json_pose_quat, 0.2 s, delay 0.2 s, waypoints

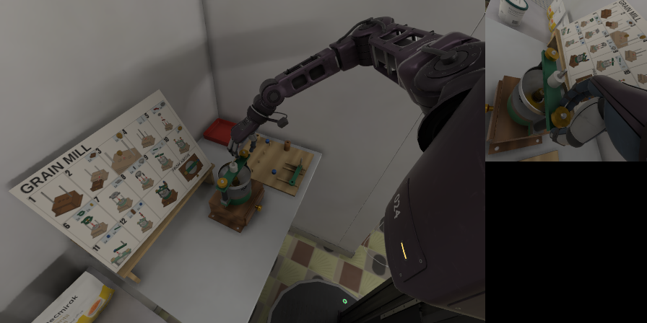R 427 -309 212, 0 -1 -100, 75 66 -1, 35, tips 12 15 104, 20 63 105, 5 64 105, -8 34 56, -18 32 50. Base. Camera 262 182 742, 22 -63 -74, -96 -29 -4
{"arm": {"position": [0.427, -0.309, 0.212], "rotation": [0.000, -0.414, -0.910, 0.005], "gripper": 0.035, "thumb": [0.012, 0.015, 0.104], "index": [0.020, 0.063, 0.105], "middle": [0.005, 0.064, 0.105], "ring": [-0.008, 0.034, 0.056], "little": [-0.018, 0.032, 0.050]}, "base": [0.000, 0.000, 0.000]}

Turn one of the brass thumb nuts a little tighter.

{"arm": {"position": [0.427, -0.307, 0.211], "rotation": [0.002, -0.068, -0.998, 0.001], "thumb": [0.013, 0.015, 0.104], "index": [0.020, 0.064, 0.105], "middle": [0.006, 0.064, 0.105], "little": [-0.017, 0.032, 0.049]}}
